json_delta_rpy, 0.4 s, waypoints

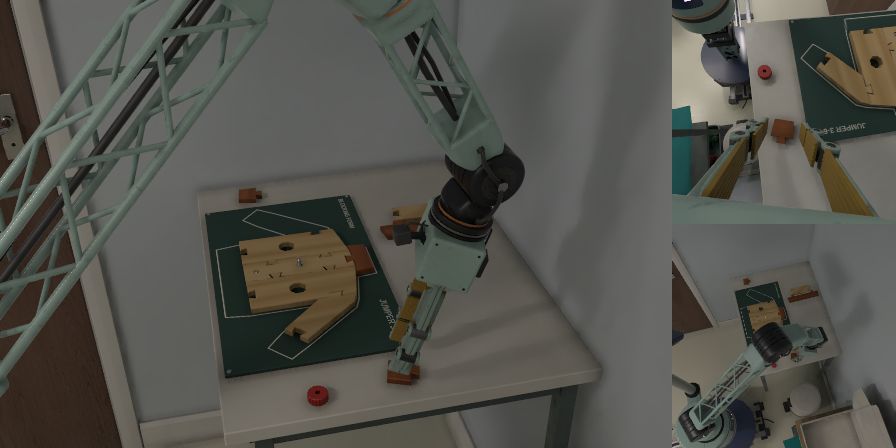R 632 283 64, -31 8 -95, 27 96 -1, 63. Base. Camera 359 -657 903, 15 83 -53, 98 -20 -3

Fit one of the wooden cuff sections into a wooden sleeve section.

{"arm": {"position": {"x": -0.9, "y": -0.6, "z": -31.0}, "rotation": {"roll": 0.4, "pitch": -0.2, "yaw": -0.8}}, "base": {"forward": 0.1, "left": 0.0, "turn_left": 0.0}}
